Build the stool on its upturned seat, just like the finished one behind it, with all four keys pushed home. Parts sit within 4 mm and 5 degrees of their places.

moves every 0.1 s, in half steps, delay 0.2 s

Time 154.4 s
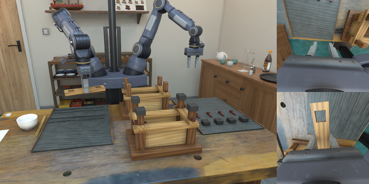C519 R439578484500600501453499588043e396494545 L589574577500600500402500482040e539475621

R575484598500456498500
R575494602500450498500
R573502606500446498500e515488511
R570508607500442498500
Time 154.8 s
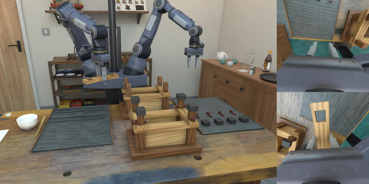C519 R453572501500600502432499573043e398488550 L589574577500600500402500482040e539475621

R563514603500440498500
R557516598500438500500
R551518594498438500500
R546520588500440498500
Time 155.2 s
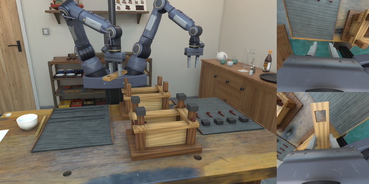C519 R471574527500600501405499532043e404485553 L589574577500600500402500482040e539475621

R539522575500448498500
R528524558500460498500e525512488
R515526535500476498500
R505526514500490500500
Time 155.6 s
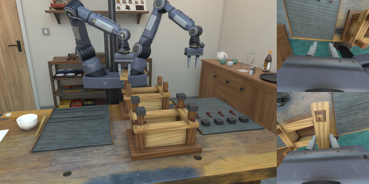C519 R479578542500600500400500494043e410486553 L590574577500600500402500482040e539475621

R500518504500498500500
R498510502
R498504502
R498502502
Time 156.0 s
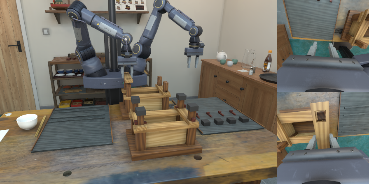C519 R482584547500600500402500483043e413488550 L590574577500600500402500482040e539475621

hold
hold
hold
hold
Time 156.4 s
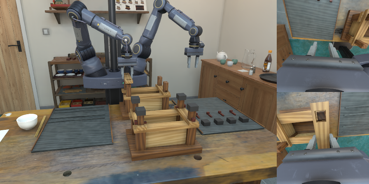C519 R482585547500600500401500483043e413488550 L590574577500600500402500482040e539475621

hold
R496498502
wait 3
R498508502500498500500
R496516504
R496518504
